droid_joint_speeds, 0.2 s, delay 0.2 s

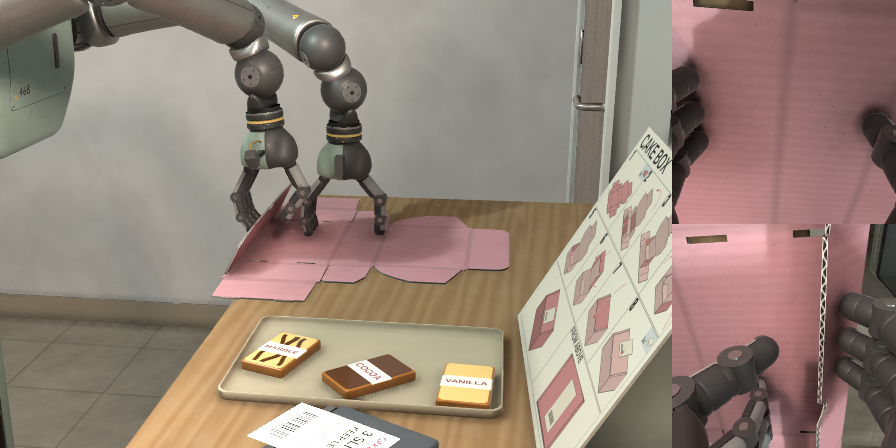R joints 114 13 -118 95 -65 16 -9, 552 -49 59, 9 -1 -100, -100 -2 -9, 36, tips 0 -13 140, 23 41 146, 0 41 146, -23 41 146. L joints 102 0 -122 57 -69 28 -32, 646 47 19, -1 0 -100, 100 0 -1, 101, tips 0 60 145, 23 -59 147, 0 -58 146, -23 -58 147. Torso joints 683. Base. Camera 915 -1470 508, -18 94 -30, 98 18 -2

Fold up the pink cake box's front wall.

[0.01, 0.06, 0.08, 0.25, -0.07, 0.02, 0.16, 0.75, 0.000, -0.011, 0.007, 0.000, 0.000, 0.000, 0.000, 0.006, 0.001, 0.000, 0.006, 0.001, 0.00, 0.00, 0.00, 0.00, 0.00, 0.00, 0.00, 0.22, 0.000, 0.000, 0.000, 0.000, 0.000, 0.000, 0.000, 0.000, 0.000, 0.000, 0.000, 0.000, 0.000, 0.000, 0.000, 0.00]
